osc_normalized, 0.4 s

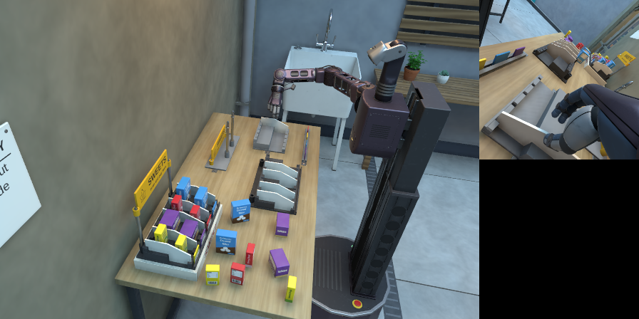R 461 -320 109, 0 8 -100, 1 100 8, 24, tips 13 21 105, 20 58 105, 5 57 105, -8 33 55, -18 33 50. Base. Camera 354 1283 965, 14 -80 -58, -98 -20 4

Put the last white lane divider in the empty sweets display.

[0.002, -0.008, -0.006, -0.006, -0.003, 0.000, 0.41, 0.000, 0.000, 0.000, 0.000, 0.000, 0.000, 0.000, 0.000, 0.000, 0.000, 0.000, 0.000, 0.000, 0.000, 0.000, 0.000, 0.000, 0.000]
